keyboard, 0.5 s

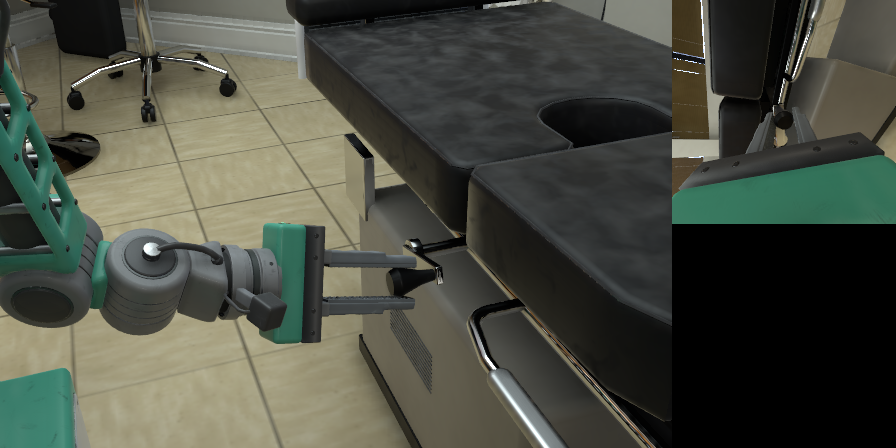R 47 446 666, 90 27 35, -8 88 -48, 30. Camera 896, -2 49 87, 100 4 0

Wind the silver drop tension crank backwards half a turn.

> f11 s2 i6 e2 j3 x4
